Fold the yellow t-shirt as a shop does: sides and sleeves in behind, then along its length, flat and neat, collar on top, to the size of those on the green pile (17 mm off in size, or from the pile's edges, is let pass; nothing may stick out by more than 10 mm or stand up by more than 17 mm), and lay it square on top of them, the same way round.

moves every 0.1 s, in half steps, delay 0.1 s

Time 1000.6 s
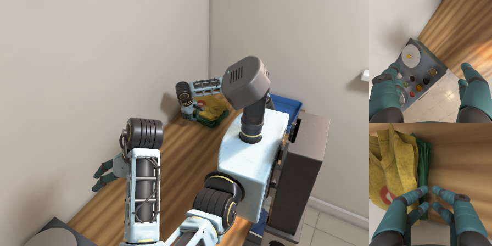C540 R500734545520593532451537421004t519490631i519510631m481510631r481490631e566678531 L454649366461591516592536517112t519566631i519434631m481434631r481567631e479649300

R505500507
R505500507
R507500507
R507498507
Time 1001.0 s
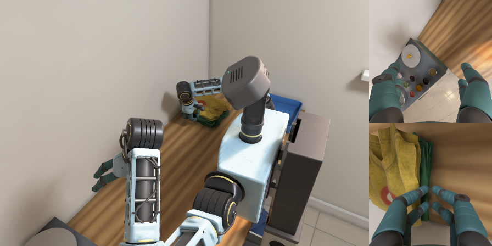C540 R501734546519593531451537421004t519490631i519510631m481510631r481490631e566677531 L454649366461591516592536517112t519566631i519434631m481434631r481567631e479649300

R507498507
R507498507
hold
R505498505
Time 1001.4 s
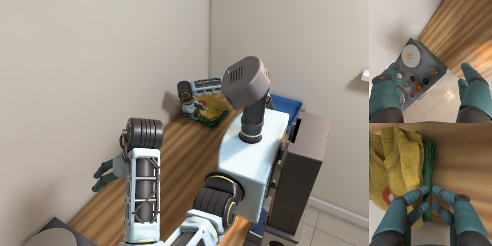C540 R502734548519593531451537421004t519490631i519510631m481510631r481490631e567677531 L454649366461591516592537517112t519566631i519434631m481434631r481567631e479649300

R505500505
R505500505
hold
R502498500
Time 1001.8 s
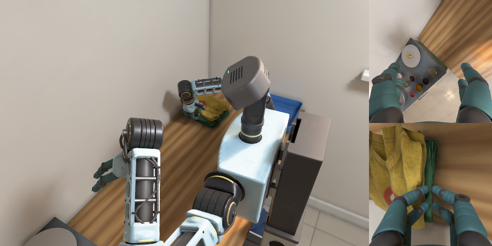C540 R502734549520593532451537421004t519490631i519510631m481510631r481490631e568677531 L454649366461591516592536517112t519566631i519434631m481434631r481567631e479649300

hold
hold
R499498496
R497498491
R496498487
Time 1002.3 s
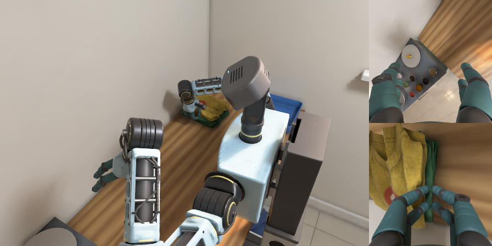C540 R502734549520593532451537421004t519490631i519510631m481510631r481490631e568677531 L454649366461591516592537517112t519566631i519434631m481434631r481567631e479649300

R494496487500500498500
R494496487
R496496487
R496498487
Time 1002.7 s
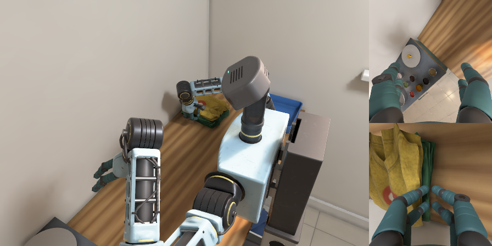C540 R501734547520593532451538421004t519490631i519510631m481510631r481490631e567677531 L454649366461591516592537517112t519566631i519434631m481434631r481567631e479649300

R499498486
R503498484
R510500479
R521500475
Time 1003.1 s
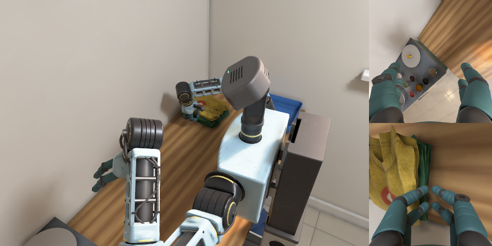C540 R501734544520593532451538421004t519490631i519510631m481510631r481490631e566678531 L454649366461591516592536517112t519566631i519434631m481434631r481567631e479649300

R532500471
R538498470500502500500
R540498473
R537500476
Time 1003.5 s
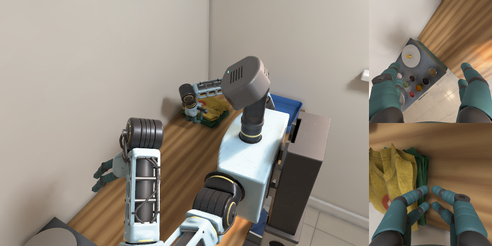C540 R506734540520593532451538421004t519490631i519510631m481510631r481490631e570677531 L454649366461591516592536517112t519566631i519434631m481434631r481567631e479649300

R534502480500500500500
R533504484
R533504488
R532504490
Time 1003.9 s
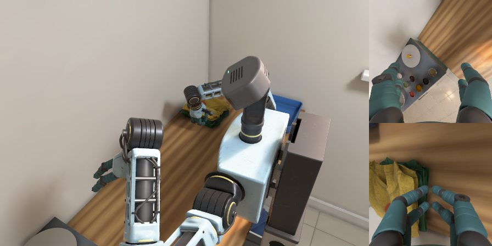C540 R511734536520593532451538422004t519490631i519510631m481510631r481490631e575675531 L454649366461591516592536517112t519566631i519434631m481434631r481567631e479649300

R530504491
R521502494
hold
hold
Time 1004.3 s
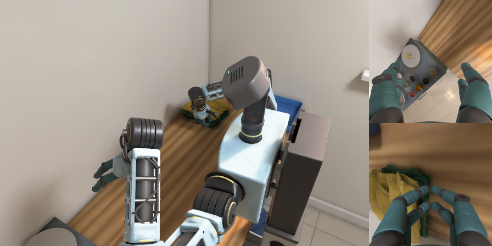C540 R516735535520593532451538422004t519490631i519510631m481510631r481490631e579673530 L454649366461591516592537517112t519566631i519434631m481434631r481567631e479649300

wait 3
R502500500
hold
hold
R504500501
R504502503
R506504503
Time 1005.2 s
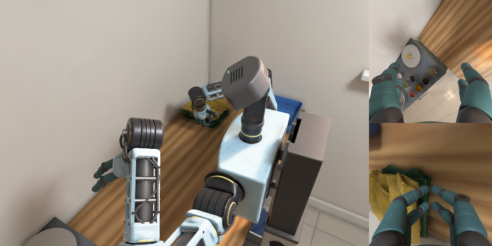C540 R516735535520593532451538422004t519490631i519510631m481510631r481490631e580673530 L454649366461591516592536517112t519566631i519434631m481434631r481567631e479649300

R507504505
R507504505
R507502507
R505500507
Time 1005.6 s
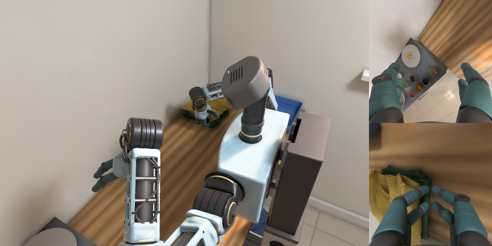C540 R517736536520593532451538421004t519490631i519510631m481510631r481490631e580673530 L454649366461591516592537517112t519566631i519434631m481434631r481567631e479649300

R505498507
R507498507
R507500507
R507500507
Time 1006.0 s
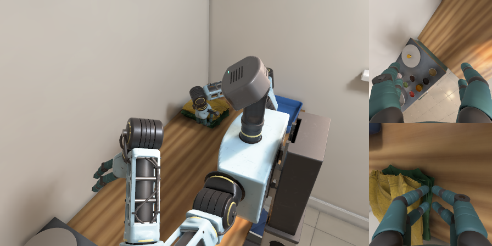C540 R518736538520593532451538422004t519490631i519510631m481510631r481490631e581673530 L453649366461591516592536517112t519566631i519434631m481434631r481567631e479649300

R507500507
R507500507
R505500507
R505498505
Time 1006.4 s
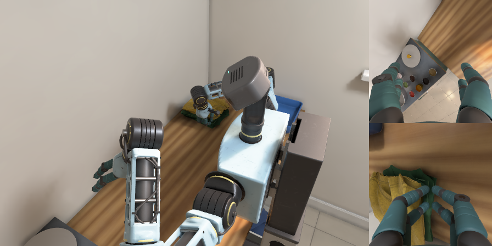C540 R519736539520593532451538422003t519491631i519510631m481510631r481490631e582672530 L454649366461591516592536517112t519566631i519434631m481434631r481567631e479649300

hold
hold
R502500500
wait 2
R500500498
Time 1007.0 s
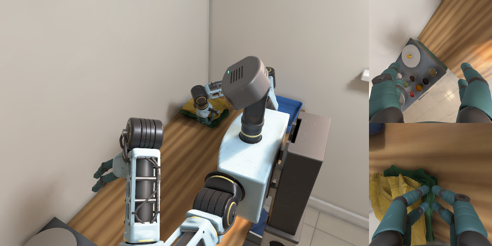C540 R519736540520593532451538422004t519490631i519510631m481510631r481490631e583672530 L454649366461591516592537517112t519566631i519434631m481434631r481567631e479649300

R499498496
R499498494
R497496493
R499496494
R499494494
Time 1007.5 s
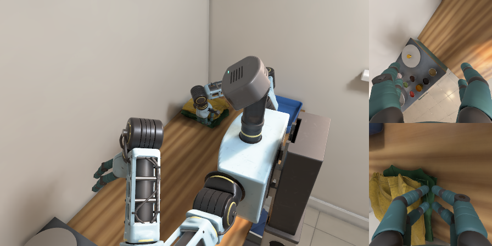C540 R519736539520593532451538422004t519490631i519510631m481510631r481490631e582672530 L454649366461591516592537517112t519566631i519434631m481434631r481567631e479649300

R499494496
R499492496
R499492496498500502500
R499488496495500503500
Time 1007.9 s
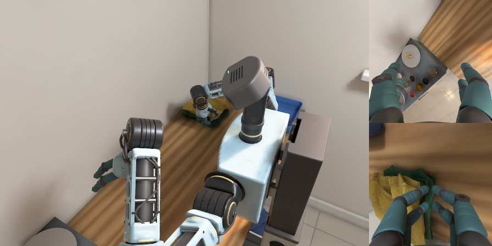C540 R518735538520593532451538422004t519490631i519510631m481510631r481490631e582672530 L454649366461591516592537517112t519566631i519434631m481434631r481567631e479649300

R500484498495500503500
R500480498495500503500
R500476498495500503500
R500474498495498503500
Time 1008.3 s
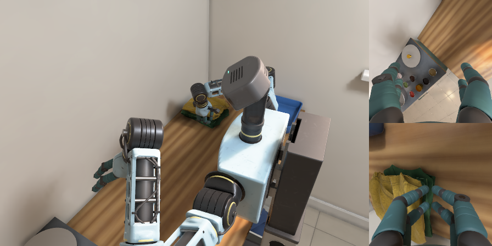C540 R518732538519594530450535421004t519490631i519510631m481510631r481490631e583671530 L454649366461591516592537517112t519566631i519434631m481434631r481567631e479649300

R500474498495498503500
R500472498495500505500
R500472500493500505500
R502472502491502506500t500494500i500506500m500506500r500494500
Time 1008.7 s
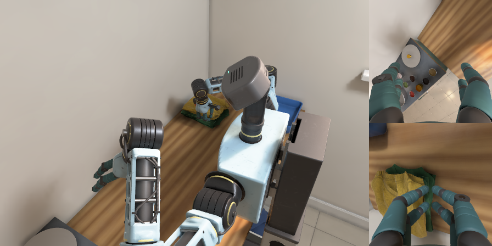C540 R517728538516595527450532419004t519490631i519510631m481510631r481490631e584670529 L454649366461591516592536517112t519566631i519434631m481434631r481567631e479649300

R505472507491502506500t500482500i500518500m500518500r500482500
R506472509491502506500t500471500i500529500m500529500r500471500
R508472514491502506500t500464500i500537500m500537500r500463500
R507470516491502506500t500462500i500540500m500540500r500460500
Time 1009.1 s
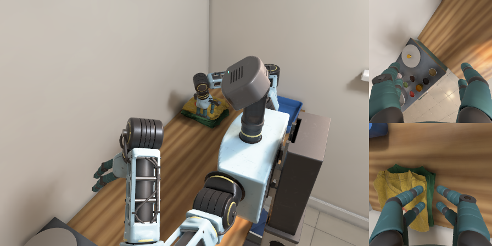C540 R518724538513597522448526418034t519474632i519524631m481524631r481476631e587668529 L454649366461591516592536517112t519566631i519434631m481434631r481567631e479649300

R509470518491502506500t500467497i500536497m500536497r500464497
R511470520493502507500t500479496
R513472521493502507500
R512470523493500507500
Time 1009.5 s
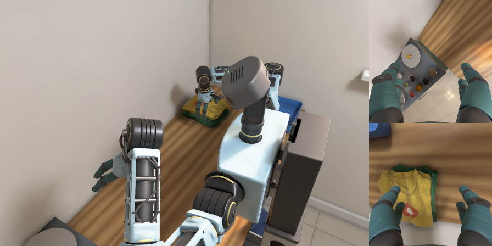C540 R519719541510598516447519418112t519433630i519565630m481565631r481435630e590665528 L454649366461591516592536517112t519566631i519434631m481434631r481567631e479649300

R512470523493500507500
R514470525493502507500
R514472523493502505500
R514474525493502505500
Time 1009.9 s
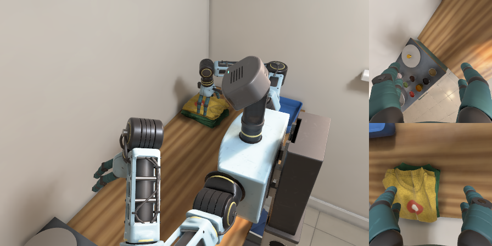C540 R521714545506599512446513417112t519429629i519570629m481570629r481430629e593664526 L454649366461591516592537517112t519566631i519434631m481434631r481567631e479649300

R512474523493500505500
R512476523493500505500
R510482514
hold
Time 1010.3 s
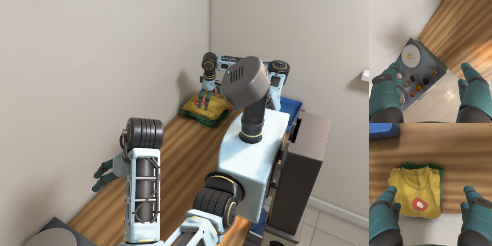C540 R523710549503600507445508417112t519429629i519570629m481570629r481430629e594663526 L454649366461591516592537517112t519566631i519434631m481434631r481567631e479649300

hold
hold
hold
hold
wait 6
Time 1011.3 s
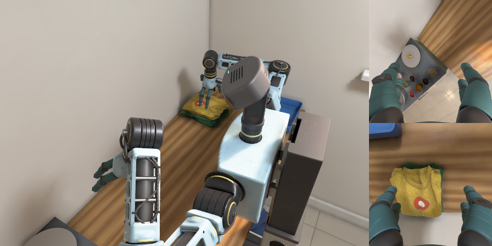C540 R523709550502600506445507417112t519429629i519570629m481570629r481430629e595662525 L454649366461591516592537517112t519566631i519434631m481434631r481567631e479649300

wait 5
Rt500506503i500497501m500498501r500502501
Rt500529510i500484507m500484507r500515507
Rt500557511i500465511m500465511r500535511
Rt500578499i500453510m500450510r500548510
Rt500580480i500452505m500455505r500542506
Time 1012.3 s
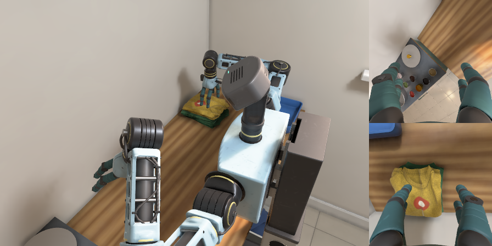C540 R523709550502600506445507417067t519467640i519551637m481551637r481449637e595662525 L454649366461591516592537517112t519566631i519434631m481434631r481567631e479649300

Rt500552479i500468501m500471501r500528502
Rm500488500r500513500
Rt500514491i500484499m500495500r500507500
Rt500512491i500484499m500494499r500508499
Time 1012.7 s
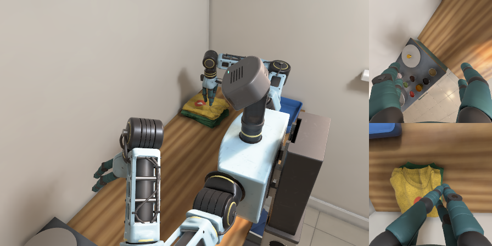C540 R523709550502600506445507417000t519519630i519529641m481516640r481482641e595662525 L454649366461591516592537517112t519566631i519434631m481434631r481567631e479649300

R503498505t500513490i500486499
R510500512500502502500t500512490i500485499
R514500521498502502500t500512489
R520500526495502503500t500513488i500486499
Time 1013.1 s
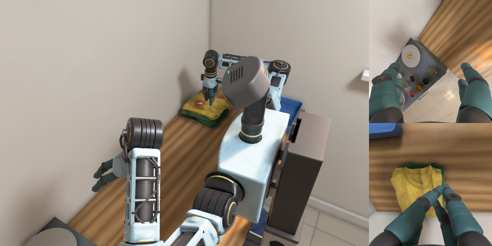C540 R524709551502600506444506417000t519518629i519529641m481510639r481489640e595662525 L454649366461591516592536517112t519566631i519434631m481434631r481567631e479649300

R523500533495502503500t500516485
R526502535495502503500t500514488
R527502540495502503500t500513488i500488499e506504499
R531504542495502503500i500486499
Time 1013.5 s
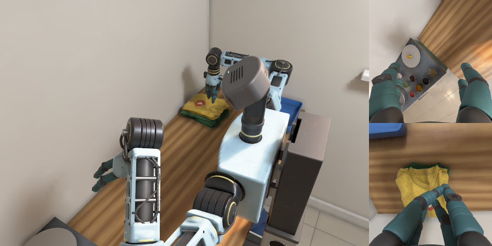C540 R527709557500600503443503418000t519518628i519529641m481510639r481489640e597661524 L454649366461591516592537517112t519566631i519434631m481434631r481567631e479649300

R532506547493502503500t500512488i500482499
R534508549493502503500t500512488
R535508551493502503500i500486499
R537510553493502505500t500513487i500489499
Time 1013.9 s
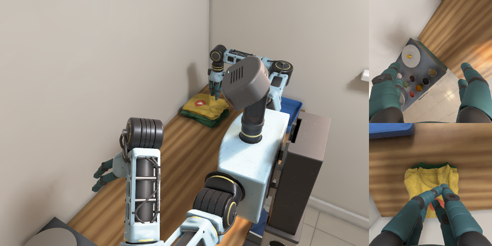C540 R532710565498600499442498418000t519516627i519527641m481510639r481489640e597662524 L454649366461591516592536517112t519566631i519434631m481434631r481567631e479649300

R537510555493504505500i500492499
R538512558495504505500t500513486i500490499
R541516564495504503500t500513487i500492500
R544520571495504503500t500512488i500490499
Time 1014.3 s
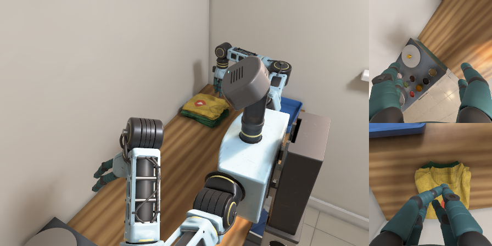C540 R539712575495600494441492420000t519516626i519528641m481510639r481489640e596663525 L454649366461591516592537517112t519566631i519434631m481434631r481567631e479649300

R548526574i500486499
R548530574497502504500t500511490i500488499
R543534565497504504500i500493500
R533534551497504504500t500511491
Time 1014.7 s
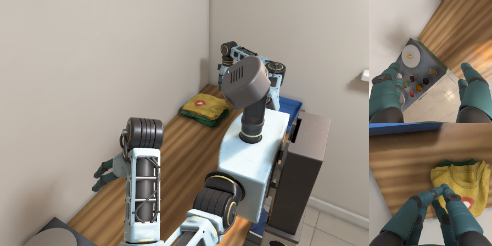C540 R546717588493599491440489421000t519517625i519528641m481510639r481489640e591665527 L454649367461591516592537517112t519566631i519434631m481434631r481567631e479649300

R522528535
R511518516500502502500i500490500
R505506505t500510492i500490500
hold
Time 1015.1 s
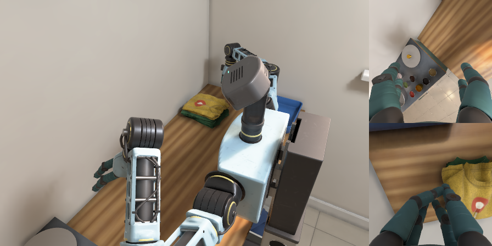C540 R550722593491599489439486422000t519517624i519530641m481510639r481489640e585667529 L454649367461591516592537517112t519566631i519434631m481434631r481567631e479649300

hold
Rt500510492i500491499
Rt500510493i500491499
Ri500491499
hold
Ri500490498
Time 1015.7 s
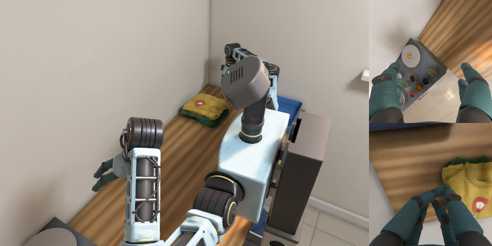C540 R550722594491599489439486422000t519518625i519530641m481510639r481489640e585667529 L454649367461591516592537517112t519566631i519434631m481434631r481567631e479649300

hold
Rt500508494i500489498
Ri500486497
Ri500490499
hold
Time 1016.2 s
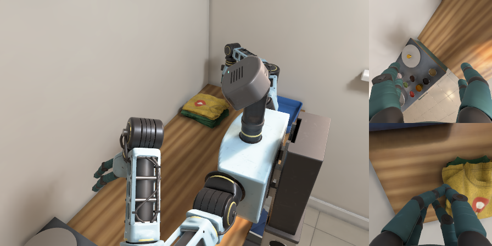C540 R550722593491599490439486422000t519520624i519529640m481510639r481489640e585667529 L454649367461591516592537517112t519566631i519434631m481434631r481567631e479649300

R500498498
R500502498i500490499
R500508498
R502512498
R502512498
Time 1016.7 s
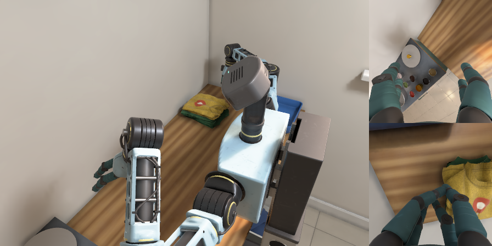C540 R550723594491599489439486422000t519521624i519530640m481510639r481489640e585668529 L454649367461591516592537517112t519566631i519434631m481434631r481567631e479649300

R502512498t500507495
R500512498
R502512498
R502512498t500507495
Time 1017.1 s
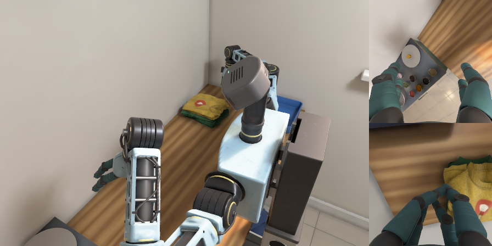C540 R550725594491599489439486422000t519521624i519530639m481510639r481489640e585668529 L454649367461591516592537517112t519566631i519434631m481434631r481567631e479649300

R502514498500498500500i500489498
R500514498t500506496
R500512498t500506495i500489499
R500512498
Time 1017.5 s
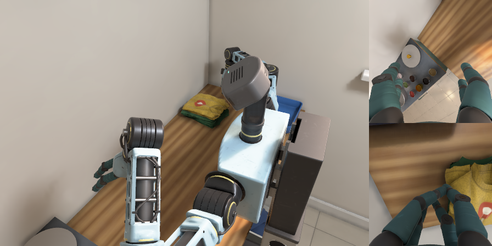C540 R550728594491599489439486422000t519522624i519531639m481510639r481489640e585668529 L454649367461591516592537517112t519566631i519434631m481434631r481567631e479649300

R502512498
R502512498
R502512498t500505495i500488500
R500512498
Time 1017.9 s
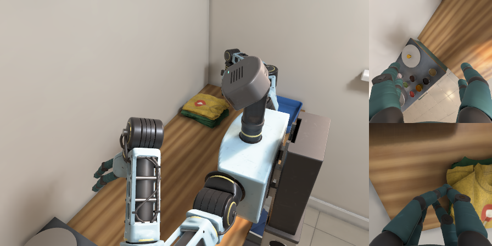C540 R550730594491599489439486422000t519522624i519531639m481510639r481489640e585669529 L454649367461591516592537517112t519566631i519434631m481434631r481567631e479649300

R500512498
R500512498
R500514498i500489499
R500514498
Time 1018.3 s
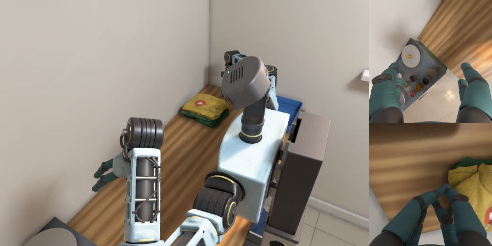C540 R550733594491599489439486422000t519521624i519531640m481510639r481489640e584670529 L454649367461591516592537517112t519566631i519434631m481434631r481567631e479649300

R500514498
R500512498
R501512496
R501512496t500507495
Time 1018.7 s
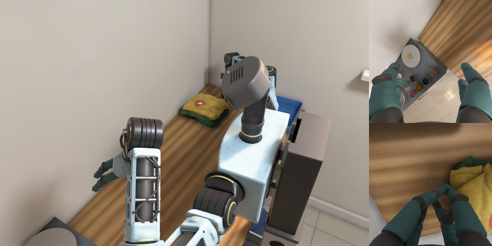C540 R550735594491599489439486422000t519521624i519530640m481510639r481489640e584670529 L454649367461591516592537517112t519566631i519434631m481434631r481567631e479649300

R501512496
R501512496i500489498
R499508494t500506495
R497504493t500506496
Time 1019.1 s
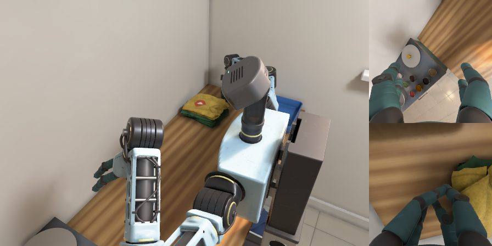C540 R550738593491599489439486422000t519522624i519531639m481510639r481489640e584671529 L454649367461591516592537517112t519566631i519434631m481434631r481567631e479649300

R497500491t500506495i500489499
R496500487
R497498485i500489500
R499498486498500500500t500507495i500487500
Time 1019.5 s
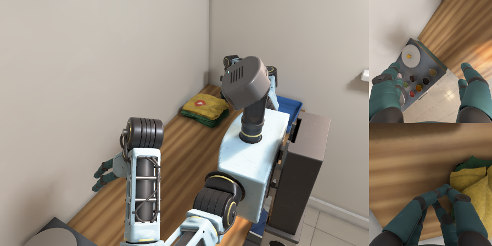C540 R549738592491599489439486422000t519522623i519531639m481510639r481489640e585670529 L454649367461591516592537517112t519566631i519434631m481434631r481567631e479649300

R498498487t500508495i500485500
R498498489t500509495
R498498489500500500500t500510494i500484500
R500498490t499510493
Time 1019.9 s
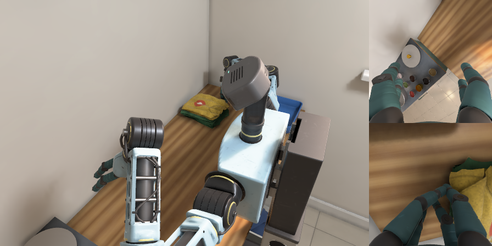C540 R549738590492599489439486422000t519522625i519532640m481510639r481489640e586670529 L454649367461591516592537517112t519566631i519434631m481434631r481567631e479649300

R500498488t499510493i500478498
R502498488t500511493i500479499
R502498490
R502498490t500511492i500481499
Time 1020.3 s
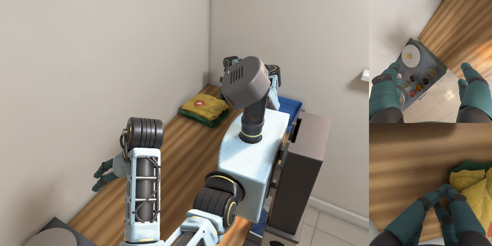C540 R549738589492599489439486422000t519523626i519533641m481510639r481489640e588669528 L454649367461591516592537517112t519566631i519434631m481434631r481567631e479649300

R501498492t500510493
R504498491
hold
Ri500479499
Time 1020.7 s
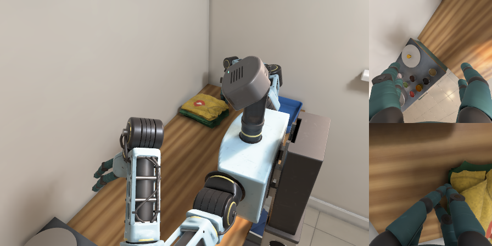C540 R549738588492599489439486422000t519523627i519534641m481510639r481489640e589668528 L454649367461591516592537517112t519566631i519434631m481434631r481567631e479649300

hold
Rt499509493
hold
Ri500480499
R500498500t500510493
R503496505t500511492
R504496509
